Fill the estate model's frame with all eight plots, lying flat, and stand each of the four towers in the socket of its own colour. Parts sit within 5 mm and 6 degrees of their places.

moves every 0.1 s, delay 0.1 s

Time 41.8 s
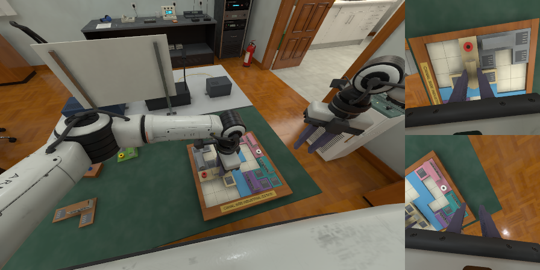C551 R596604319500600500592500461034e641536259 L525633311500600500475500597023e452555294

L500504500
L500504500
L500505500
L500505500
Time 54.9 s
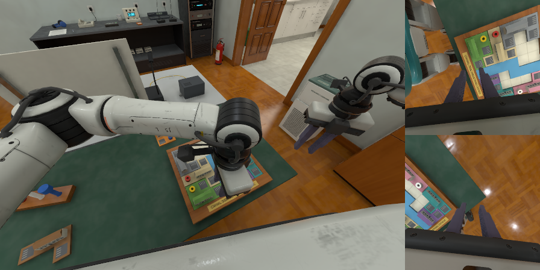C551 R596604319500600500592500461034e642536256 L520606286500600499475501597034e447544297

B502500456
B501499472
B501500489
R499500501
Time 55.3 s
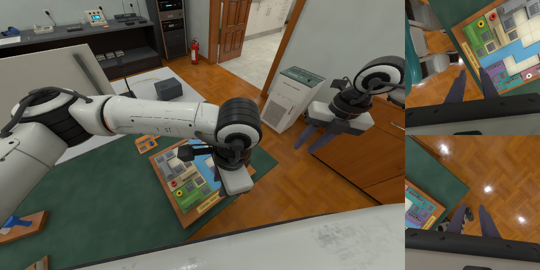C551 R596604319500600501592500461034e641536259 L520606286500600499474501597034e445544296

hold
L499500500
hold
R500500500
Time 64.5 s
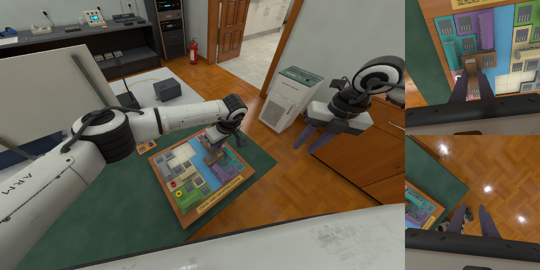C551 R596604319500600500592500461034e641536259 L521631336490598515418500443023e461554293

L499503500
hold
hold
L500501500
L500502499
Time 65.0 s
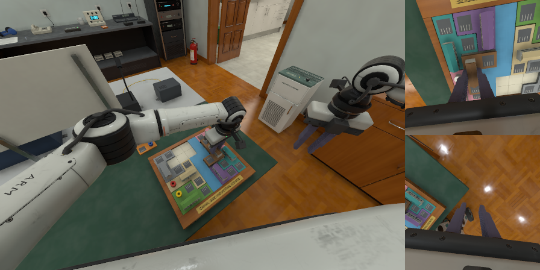C551 R596604319500600500592500461034e641536260 L520632336490598515418500443023e461554293

L500503499
L500504500
L500505500
L500505500
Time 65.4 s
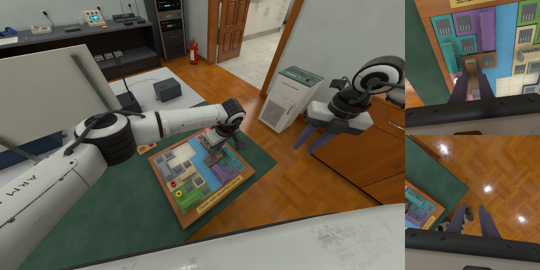C551 R596604319500600500592500461034e641536260 L520634336490598515418500443023e461555292

L500505500
L500503500
L500501500
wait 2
L500501500500500500511
hold
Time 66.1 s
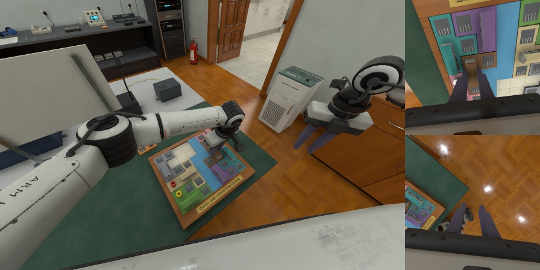C551 R596604319500600500592500461034e641536260 L520635336490598514418500443023e461556292

hold
hold
hold
hold
hold
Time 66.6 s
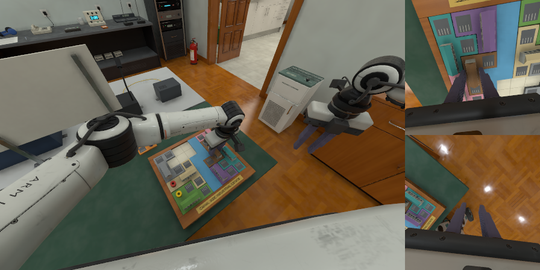C551 R596604319500600500592500461034e641536260 L520635336490598514418500443034e461556292

hold
L500497500
L500493500
L499485500
L499474500500499500500
L493471502499496500500
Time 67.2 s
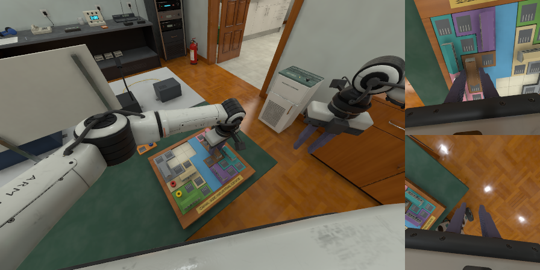C551 R596604319500600500592500461034e641536260 L520630336490598515418500443034e460552293

L481479504499490499500
L466489507498483499512
L450495510497475498500
L441499512498470498500
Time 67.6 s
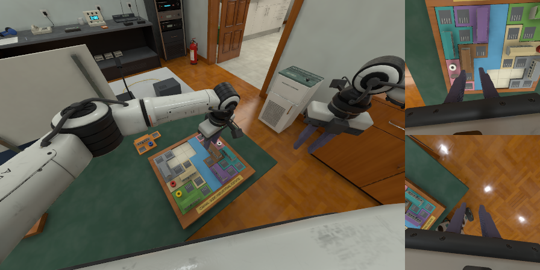C551 R596604319500600500592500461034e641536260 L509622338489599510431500427034e449550295

L438501512498468497500
L438501512498468497500
L438500513498468497500
L438500513499468497500
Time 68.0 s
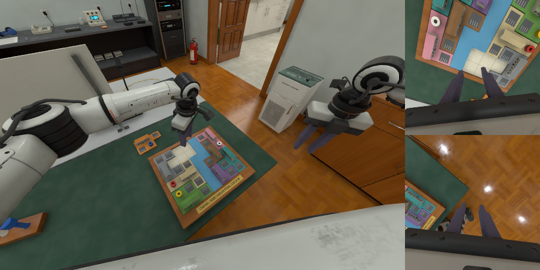C551 R596604319500600500592500461034e641536259 L482622344491600503474500404046e429551292

L438501513500468497500
L438504514500468497500
L439508514500468497500
L441513514501469497500
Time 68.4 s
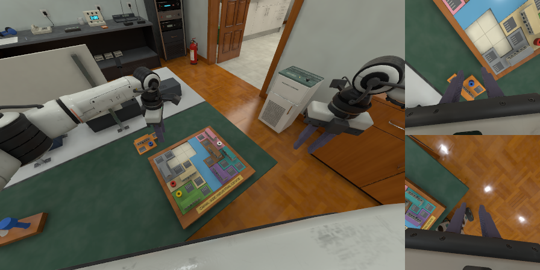C551 R596604319500600500592500461034e641536259 L451624350497600498530499404046e415552287

L446518513502472497500
L456517510502478498500
L473511507501486500500
L488505503501494501500
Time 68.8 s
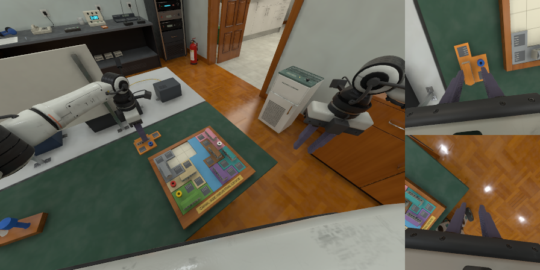C551 R596604319500600500592500461034e642536260 L432630355501600499560499420046e410555284

L497502501
L499500500500500500500
hold
hold
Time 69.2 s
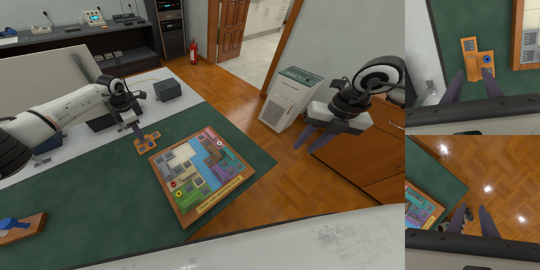C551 R596604319500600500592500461034e641536260 L431631355501600500561499421046e410555284

hold
L500506500
L501511500
L501514500
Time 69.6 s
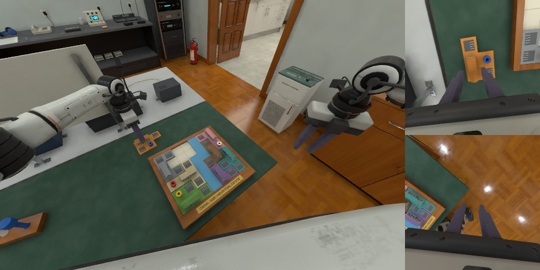C551 R596604319500600500592500461034e641536260 L431634355500600500561499421046e411556284

L500514501
L499513500
L500510500501500501460
L500506500501500501460
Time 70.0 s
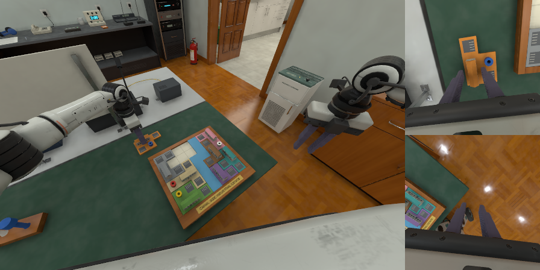C551 R596604319500600500592500461034e641536260 L431639355500600500561500421046e412558284

L500503500500500500460
hold
hold
L500500500500500500474
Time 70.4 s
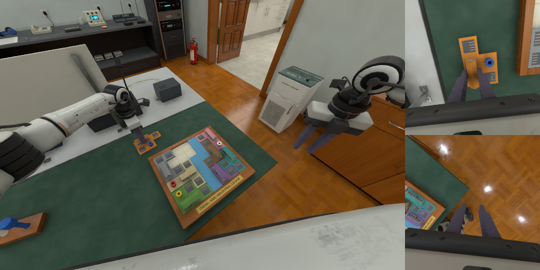C551 R596604319500600500592500461034e641536260 L431640355500600500561500421023e412559284

hold
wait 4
L500495500
L501487500
L503473499500505500500
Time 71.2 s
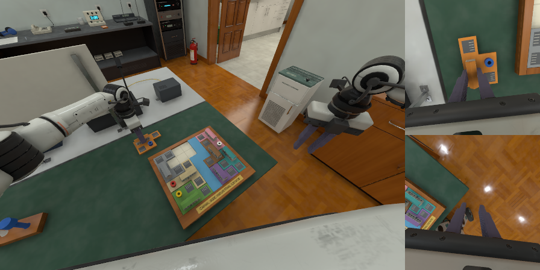C551 R596604319500600500592500461034e641536259 L431636355500600500560500420023e411558284

L507464497500512500500
L514469494500522500500
L520479492499531500500
L522490491499536500500
